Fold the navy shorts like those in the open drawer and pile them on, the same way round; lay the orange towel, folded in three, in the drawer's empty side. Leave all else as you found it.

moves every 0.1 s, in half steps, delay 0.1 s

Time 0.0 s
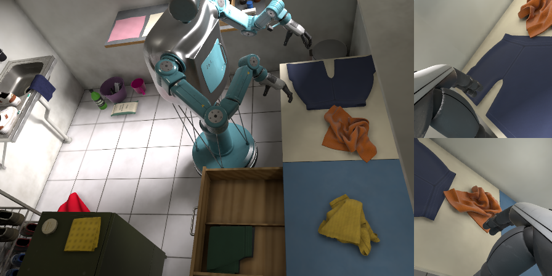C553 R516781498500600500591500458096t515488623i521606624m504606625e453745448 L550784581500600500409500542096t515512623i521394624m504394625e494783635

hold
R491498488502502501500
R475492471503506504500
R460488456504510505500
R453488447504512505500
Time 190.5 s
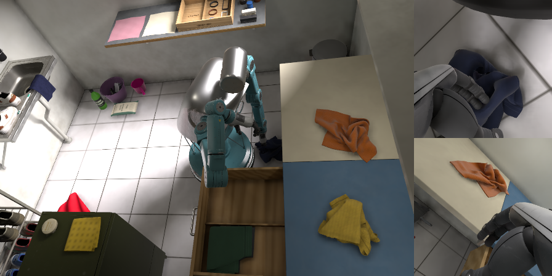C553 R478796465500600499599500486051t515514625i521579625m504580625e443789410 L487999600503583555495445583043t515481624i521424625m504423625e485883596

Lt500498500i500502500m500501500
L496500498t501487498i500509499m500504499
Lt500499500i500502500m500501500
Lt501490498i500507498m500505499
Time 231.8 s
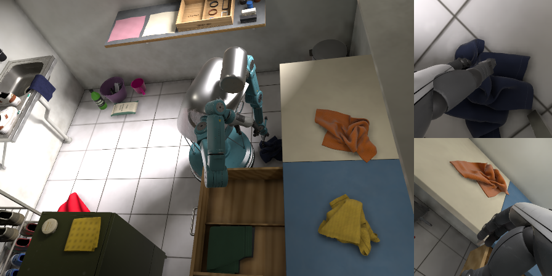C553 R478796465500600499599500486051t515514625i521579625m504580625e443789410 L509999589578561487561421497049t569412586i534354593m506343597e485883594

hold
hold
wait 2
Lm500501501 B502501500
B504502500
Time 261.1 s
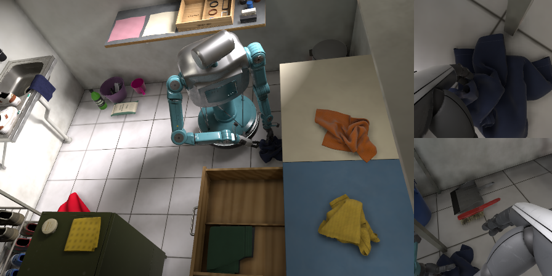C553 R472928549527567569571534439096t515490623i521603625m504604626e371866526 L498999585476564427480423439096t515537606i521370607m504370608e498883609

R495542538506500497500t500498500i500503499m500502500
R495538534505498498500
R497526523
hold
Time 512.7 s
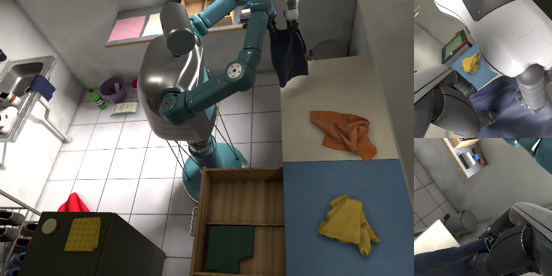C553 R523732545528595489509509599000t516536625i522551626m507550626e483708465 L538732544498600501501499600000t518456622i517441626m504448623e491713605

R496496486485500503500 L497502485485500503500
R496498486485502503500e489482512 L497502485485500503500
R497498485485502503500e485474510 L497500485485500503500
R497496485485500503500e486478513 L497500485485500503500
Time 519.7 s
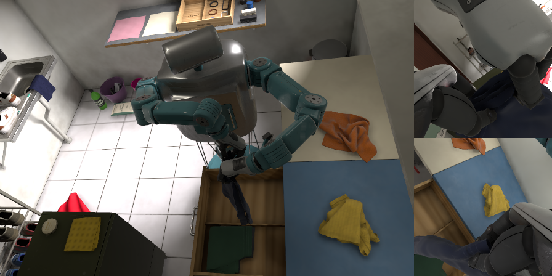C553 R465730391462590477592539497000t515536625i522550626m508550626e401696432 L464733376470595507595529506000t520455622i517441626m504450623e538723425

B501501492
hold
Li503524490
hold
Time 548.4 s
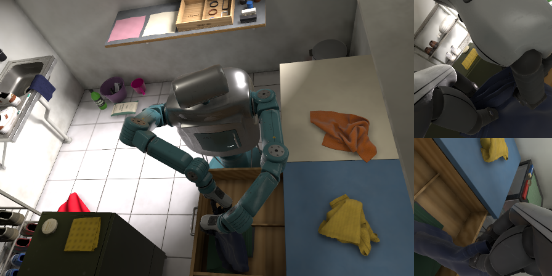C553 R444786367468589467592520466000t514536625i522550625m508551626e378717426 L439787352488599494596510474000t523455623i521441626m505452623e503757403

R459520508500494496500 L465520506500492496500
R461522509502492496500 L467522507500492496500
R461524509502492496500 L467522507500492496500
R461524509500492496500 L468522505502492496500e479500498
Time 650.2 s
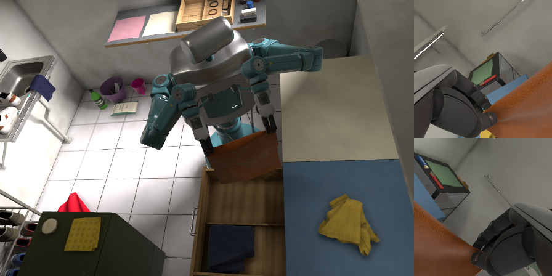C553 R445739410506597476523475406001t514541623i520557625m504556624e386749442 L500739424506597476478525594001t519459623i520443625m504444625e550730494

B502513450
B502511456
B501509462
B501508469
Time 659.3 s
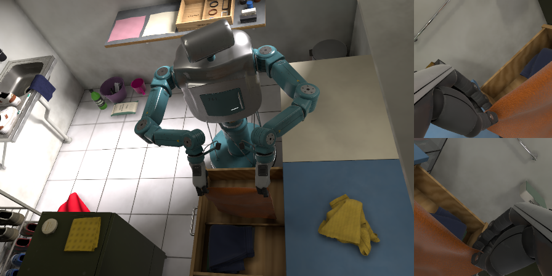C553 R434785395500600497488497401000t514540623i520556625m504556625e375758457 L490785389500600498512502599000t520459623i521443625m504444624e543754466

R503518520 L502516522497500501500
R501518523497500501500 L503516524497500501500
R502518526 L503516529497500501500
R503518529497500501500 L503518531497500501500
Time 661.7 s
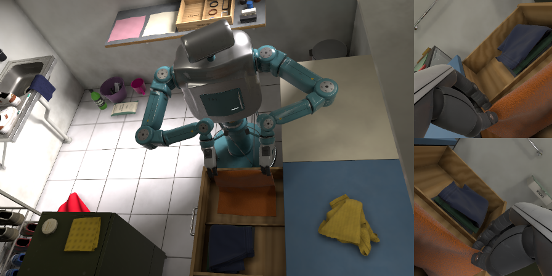C553 R437814430499600491491491401000t514540623i520556625m503556625e367777462 L494814425499600491509509599000t520459623i521443625m504444624e564770483

R502522522504500500500 L502522522504500500500
R502520522e499506502 L502520522504500500500e506500506
R500520521504500500500 L502520522504500500500
R501518519504500500500 L501518519504500500500
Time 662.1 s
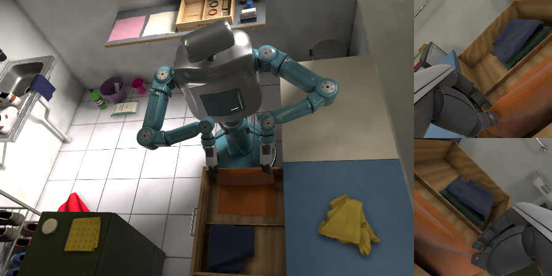C553 R438819435500600493491493401000t514540623i520556625m503556625e367780463 L494819430499600494509506599000t519459623i521443625m504444624e566771485

R501512512 L501512512
hold
hold
R500500500
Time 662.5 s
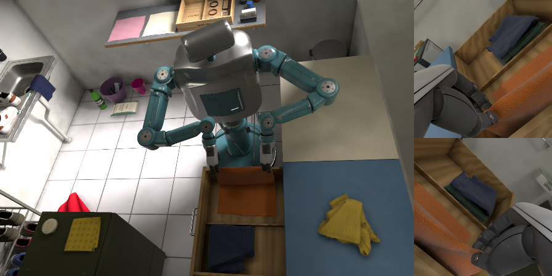C553 R438821437500600495491495401000t514540623i520556625m503556625e367781463 L494821432499600495509505599000t519459623i521443625m504444624e566772486

hold
hold
hold
hold
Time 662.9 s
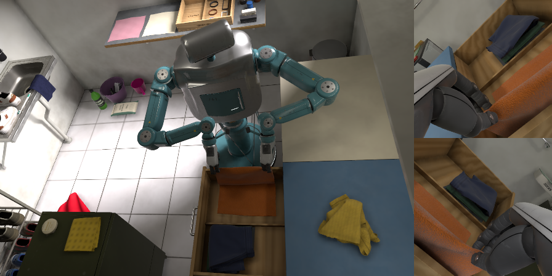C553 R438821437500600495491495401000t514540623i520556625m503556625e367781463 L494821432499600496509505599000t519459623i521443625m504444624e566772486

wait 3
R501506498503500499500 L502506496503500499500
R500510496507500499500 L504510493505500498500
R500512491507500499500 L503512490505500498500
R499512488507500499500 L499512488505502498500
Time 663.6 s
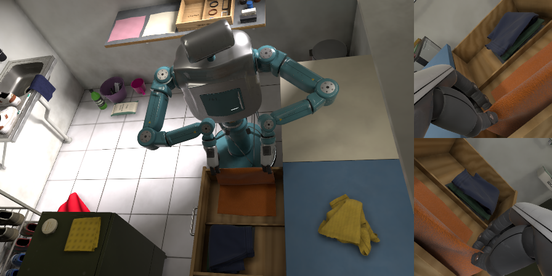C553 R438823436500600499491499400000t514540623i520556625m503556625e367781464 L495823431500600498509502600000t519459623i521443625m504444624e565772485

R499512488507500499500 L499512488507502499500
R499512488507500499500 L498512487507500499500
R499512486505500498500 L499512486
R498512483505500498500 L498512483504500500500
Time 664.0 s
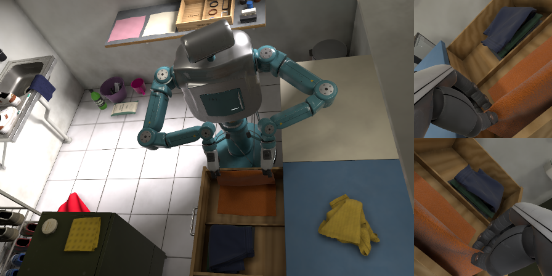C553 R438826434500600504491504400000t514540623i520556625m504555625e367782464 L495826428501600503509497600000t519459623i521443625m504444624e563773483

R499512481505502498500 L497512480507500499500
R498512478504502500500 L499510477
R497512476504500500500 L498510474504502500500t498483493
R497512476504500500500 L498512474504502500500m501505498
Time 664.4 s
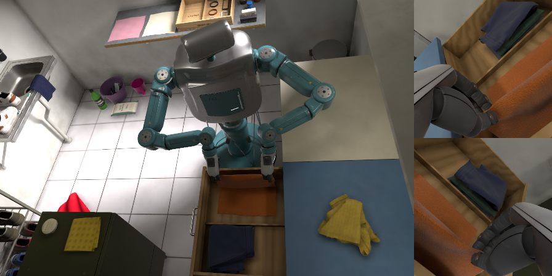C553 R437828430501600507490507401000t514540623i520556625m504555625e367782464 L494828424501600506510493599000t519459623i521443625m504444624e561773481

R498514474505500498500 L497514471504500500500
R498514474505502498500 L496516473504500500500
R498516474i500488495 L498516474505500498500
R498518474504500500500 L498516474
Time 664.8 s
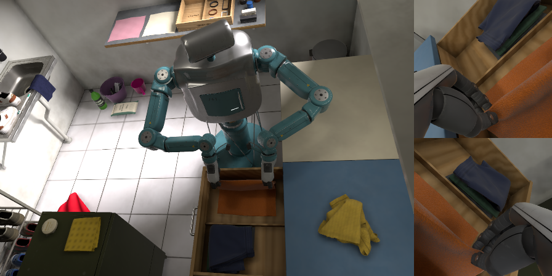C553 R437831425501599511489511401000t514540623i520556625m504555625e368783464 L494831419501599511510489599000t520459623i521443625m504444624e558774478

R498520474504500500500e506496497 L499518472504502500500
R498520474503500499500 L499520472504502500500
R499520472503500499500 L497522471503500499500
R499520472504500500500 L497522471503500499500
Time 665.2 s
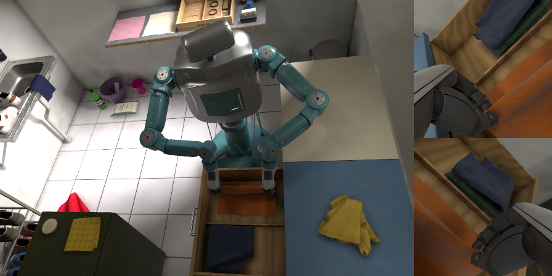C553 R437835419501599514489514402000t514540623i521556625m504555625e369783463 L493835413502599514511486598000t520459623i521443625m504444624e554775476

R497520471503500499500 L500520470503500499500e478500486
R498522474503500499500 L499520472503500499500
R497522476503502499500 L496520473503500499500
R497522476503502499500 L498522474
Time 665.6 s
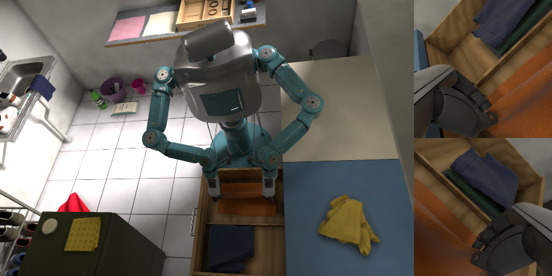C553 R436840413502599517489517402000t514540623i521556625m504555625e373784463 L493840406503599517511483598000t520459623i521443625m504444624e547777472

R498520474503500499500 L498520474502502501500
R499520477 L497520476502502501500
R498520478503500499500 L497520476503500499500
R498520478 L497518476
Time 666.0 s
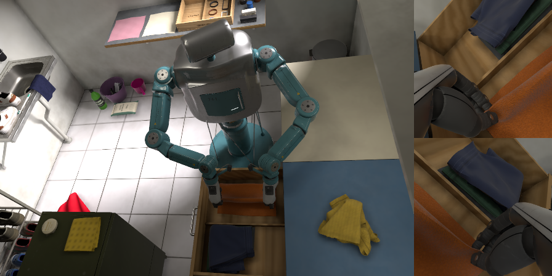C553 R436845408502598519489520403000t514540623i521556625m504555625e376785463 L492845401503598519511481597000t520459623i521443625m504444624e542779470

R498518478 L498518478502500501500
R496518478500502500500 L500518479
R498518478 L498518478
R497518480503500499500 L497518476501500498500
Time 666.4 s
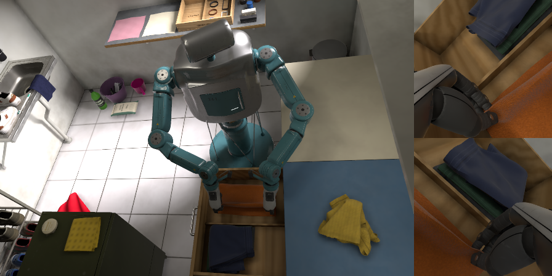C553 R435848404503598520488520403000t514540623i521556625m504555625e378786463 L492848397502598520511480597000t520459623i521443625m504444624e538780468

R499518481 L498520478
R499518481 L497518480500502500500
R499518481500502500500 L499518481502502501500
R498518483 L499516481
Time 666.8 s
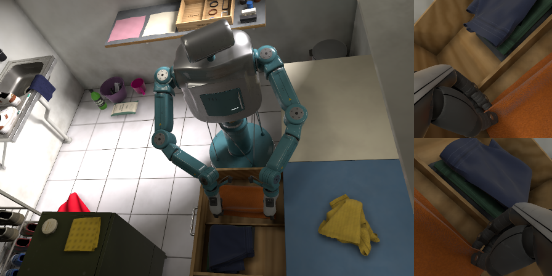C553 R435853399503598522488522403000t514540623i521555625m504555625e384787462 L492852392503598522512478597000t520459623i521443625m504445624e529782466

R499512490 L498512487
hold
hold
hold
R499502497 L500502500
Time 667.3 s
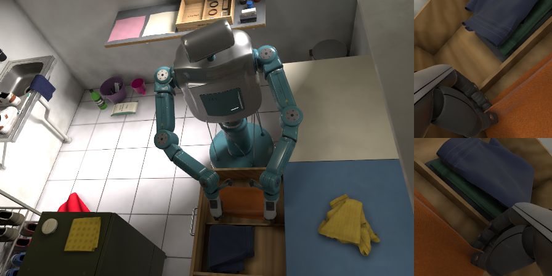C553 R435854398503598521488522403000t514540623i521555625m504555625e385787462 L491854390503598522512478597000t520459623i521443625m504445624e526782465

R499504493502498501500 L501504498t498483493
Rt502509497i499496498m501500499 Lt497492496i500506497m500499499
Rt501492500i500509500m501511500 Lt496508500i500493500m500489501
Rt501481501i500517500m500517500 Lt496520501i500484500m500483501
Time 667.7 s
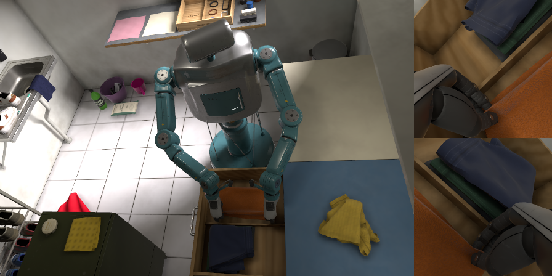C553 R435855397502597522489523403001t514540623i521557625m504557625e386787462 L491854390503598522512478597002t519460623i521443625m504443624e526783465

Rt501478502i500518501m500517501 Lt496522501i500483500m500483501
Ri500512501m500510501 L500500500t498517501m500490500
Rt500493500i500504500 Lt499507500i500495500m500492500
Rm500502500 Li500499500m500492501
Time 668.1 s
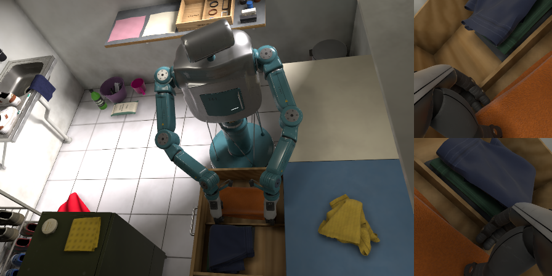C553 R435854397502597522489522403039t515520625i521575625m504573625e386787462 L491854391503598522512478597038t515481624i521425625m504431624e526783466

Lt500499500m500492501
Rm500502500 Li500501500m500491502
Rm500503500 Lt500499500m500489502
R498496499 L499496497m500488502
R498492499i500501500m500504500 L499492497t500501500i500499500m500487502
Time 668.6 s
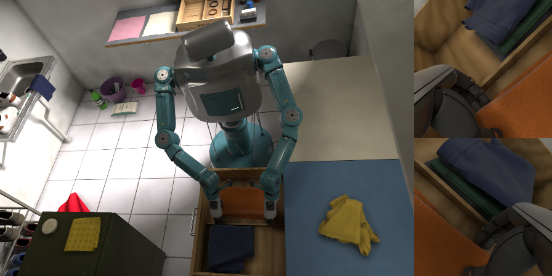C553 R435854397502597522489522403040t515519624i521574625m504574625e386787462 L491854391503598522512478597038t515481624i521426625m504430624e526783466

R501486498 L497486496
R500484500t500499500 L499482497m499488501
R500482500m500499500 L501482498
R501480503i500501500m500499500 L502478501t500501500i500499500m500503499
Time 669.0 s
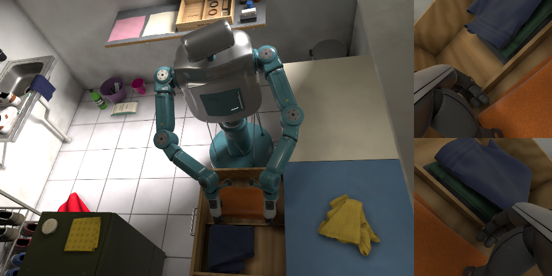C553 R434852397503597522489522403042t515519624i521575625m504577625e385786462 L491852390503598522512478597045t515481624i521425625m504417626e527782465

R503474504 L501474503m500507499
R502472505502500501500t500499500e490482493 L500472504t500501500
R500468504 L499468506503498499500e514478496
R500468504503500499500 L501468507
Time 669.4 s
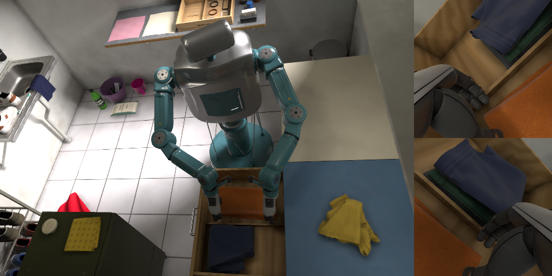C553 R435846398502597523488523403043t515518624i521576625m504576625e383784461 L491846391503598522512478597044t515482624i521424625m504423625e530779465

R500478504503500499500 L500478504503500499500
hold
hold
hold
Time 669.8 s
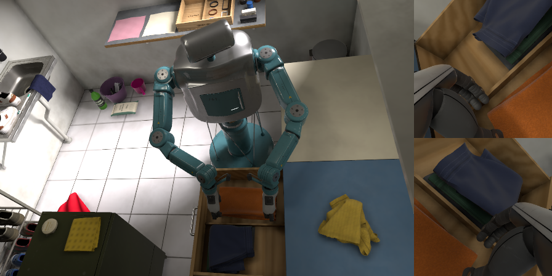C553 R435842399502597524488524404043t515518624i521576625m504576625e382781460 L491842392503597523511476597044t515482624i521424625m504423625e532776465

R502490501500494500500i500501500m500501500 L500490500t500501500
R501480503498486499500t500499500 L501480503500502500500i500499500
R498472504498482499500 L500472504499504502500
R497470505498480499500i500501500m500501500 L502468505t500501500i500499500m500499500
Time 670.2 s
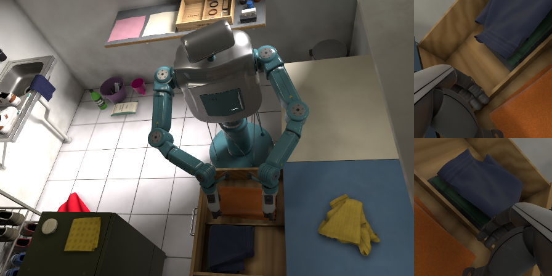C553 R435839399501597523497523403044t515517624i521577625m504577625e379780460 L491839392503597523513477596045t515483624i521423625m504423625e533775465

R499466506497476501500t500499500 L501464507500504500500i500499500
R496462507497474501500t500498500i500501500m500501500 L500460509500504500500t500502500i500499500
R493460508498472499500 L500458513500504500500
R493464510498472499500i500501500m500501500 L500458513i500499500m500499500
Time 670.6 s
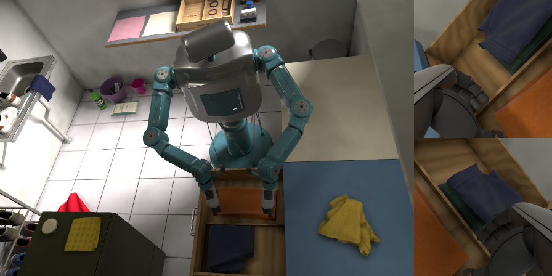C553 R434831400497598521515521403047t515516624i521577625m504578625e374777460 L491830394504597522515477596047t515484624i521422625m504422625e537772465

R493468510496472498500 L500458513500504500500i500499500
R492468507496472498500t500499500i500502500m500501500 L498458517500506500500t501501500i500498500
R489470508498472499500 L499458518499506502500
R491474509498472499500m500501500 L499458518499504502500m500499500e519476506
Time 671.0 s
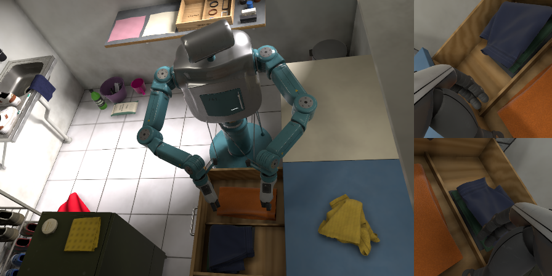C553 R432824402493598517535518408049t515515624i521579625m504579625e368775461 L491821398504598521519478596049t515485624i521421625m504421625e541768466

R488478509498474499500 L501458519500504500500t500501500
R485478510498474499500t501499500m500501500 L499456522500506500500
R484478512499472497500 L498458524499508502500
R483478511497472496500i500501500m500501500 L497458526499508502500t500501500i500499500m501499500
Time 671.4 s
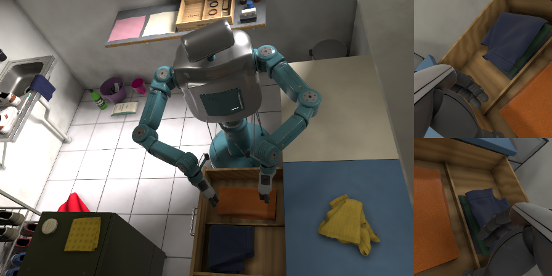C553 R429819404491599514553517417050t515514624i521579625m504580625e363773462 L491812402504598520523479595050t515486624i521421625m504421625e546764468

R480480512496472498500e470488509 L498458529497508501500
R477482513498474499500t500499500 L496456532497508501500t500501500m500499500
R476480514499474497500 L499456536500508500500
R475482516499472497500t500499500m500501500 L498458538500508500500t500501500i500499500m500499500
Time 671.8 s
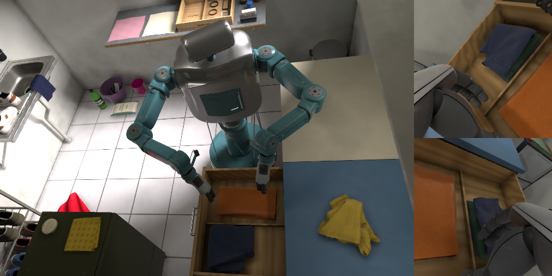C553 R425815407490599511567514427051t515514624i521580625m504580625e358771464 L491804408505598518528481594052t515486624i521420625m504420625e549761470

R473484517499472497500 L497458539497508501500
R471486516499474497500t500499500i500501500 L496456541497508501500t500501500
R469488515499474497500 L495458543499510502500e518476512
R469488515499474497500 L495460543499510502500
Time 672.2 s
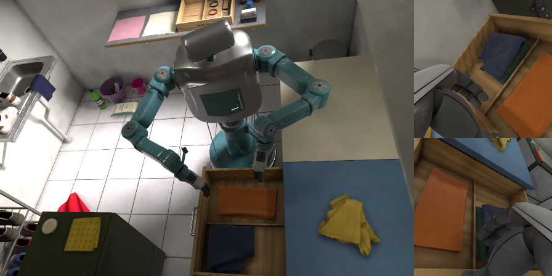C553 R419812410491599507581512442053t515513624i522581625m504581625e352771467 L490795417506599516534483593053t515487624i521419625m504419625e554758473

R469490515500476500500 L496462541499508502500
R472492514500478500500 L498466538500506500500
R474496513499482497500 L497470535500506500500
R478498511499486497500 L498476529500504500500
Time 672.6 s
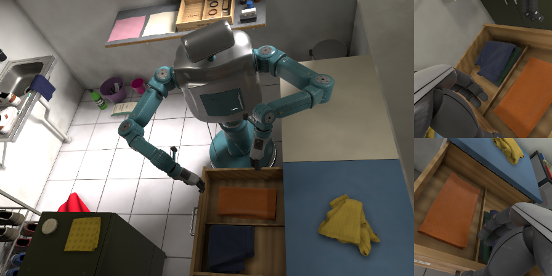C553 R413810413491599505590510457053t515513624i522581625m504581625e347770470 L489787425506599514539484591053t515487624i521419625m504419625e557754475

R490498506500492500500 L498486517
L500496504
R500500500 L500500500500500500500
R498500499500500500500
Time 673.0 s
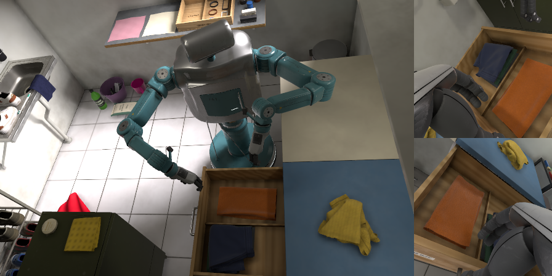C553 R411810414491599504592510462053t515513624i522581625m504581625e345771472 L489785428506599514540485590053t515487624i521419625m504419625e559752476

hold
R500500500
hold
R499492506500504500500
R498484512500510500500
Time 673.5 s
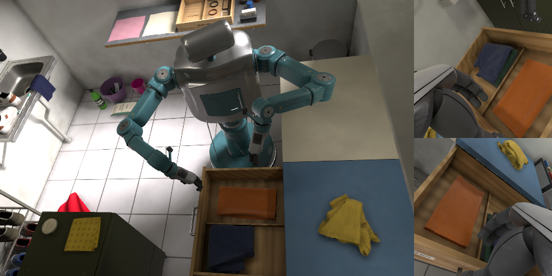C553 R410810414491600504592510461053t515513624i522581625m504581625e345770472 L489785428506599514540485590053t515487624i521419625m504419625e559752476

R495474518500514500500
R496470520500516500500
R495468522500518500500e479478514
R495468522500520500500
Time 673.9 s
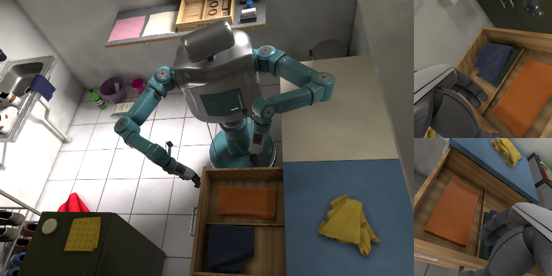C553 R410804418491600505587510452053t515513624i522581625m504581625e341767474 L489785428506599514540485590053t515487624i521419625m504419625e559752476

R494468524500520500500
R495468522500518500500
R495468522502518501500
R495468522503518499500
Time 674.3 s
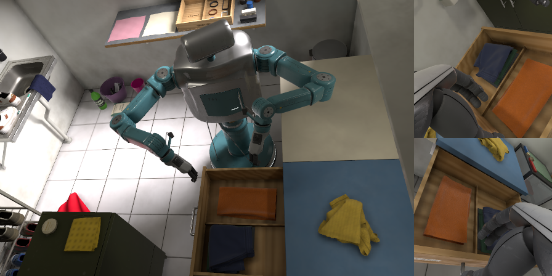C553 R408797423492600506579510440053t515513624i522581625m504581625e338764477 L489785428506599514540485590053t515487624i521419625m504419625e559752476

R494468524501518498500
R494468524500518500500
R495468522500518500500
R498470521500516500500
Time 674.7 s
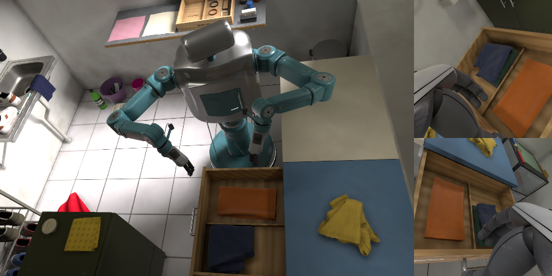C553 R407790428493600507570510430053t515513624i522581625m504581625e335761479 L489785428506599514540485590053t515487624i521419625m504419625e559752476

R497474519502514501500
R496478516502512501500
R497488510500508500500
hold
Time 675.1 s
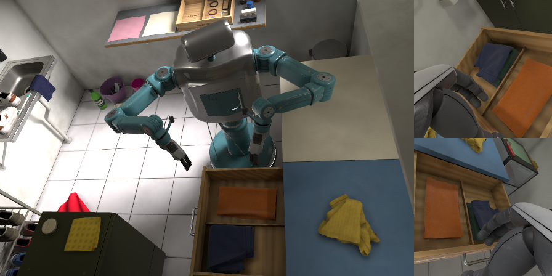C553 R407785432494599508563510423053t515513624i522581625m504581625e334758480 L489785428506599514540485590053t515487624i521419625m504419625e559752476

hold
hold
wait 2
R502498501
hold
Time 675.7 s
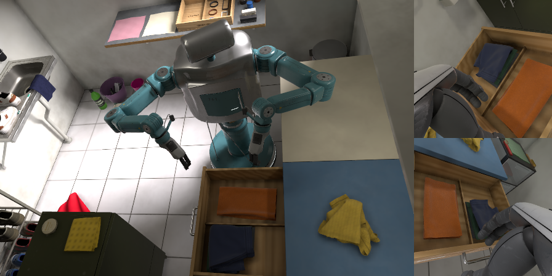C553 R407785432494600508562510423053t515513624i522581625m504581625e334758480 L489785428506599514540485590053t515487624i521419625m504419625e559752476

hold
hold
hold
hold
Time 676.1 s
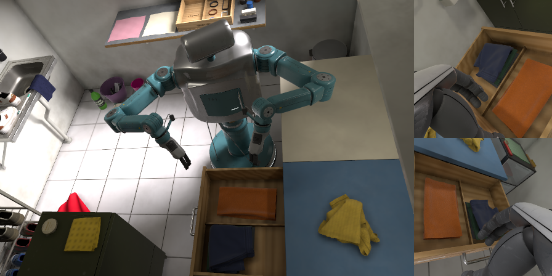C553 R407785432494600508562510423053t515513624i522581625m504581625e334758480 L489785428506599514540485590053t515487624i521419625m504419625e559752476

hold
hold
hold
hold
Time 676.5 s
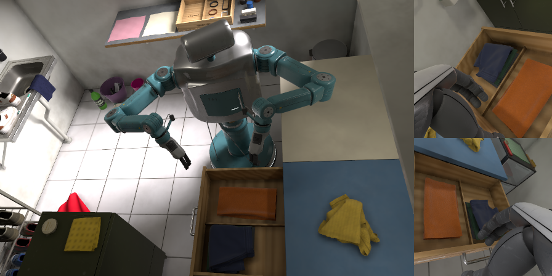C553 R407785432494600508563510423053t515513624i522581625m504581625e334758480 L489785428506599514540485590053t515487624i521419625m504419625e559752476

done
